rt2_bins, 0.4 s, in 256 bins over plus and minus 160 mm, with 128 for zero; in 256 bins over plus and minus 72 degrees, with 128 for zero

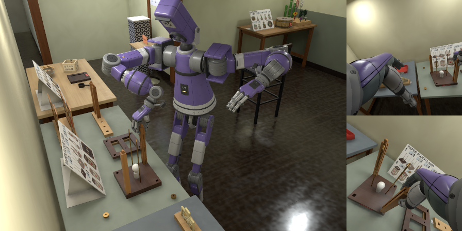R 385 -71 254, 3 1 -100, 86 -51 2, 23, tips 14 27 124, 23 65 126, 6 65 125, -10 43 55. L 288 400 490, 17 -38 -91, -95 20 -26, 96, tips 15 12 123, 21 -106 124, 4 -106 125, -13 -107 122. Base. Camera 1375 747 1095, -73 -45 -51, -52 85 -2

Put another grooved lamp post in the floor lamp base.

0 130 120 174 128 128 128 159 129 124 128 129 134 128 128 133 128 128 127 133 128 128 128 128 128 128 0 128 128 128 128 128 128 128 128 128 128 128 128 128 128 128
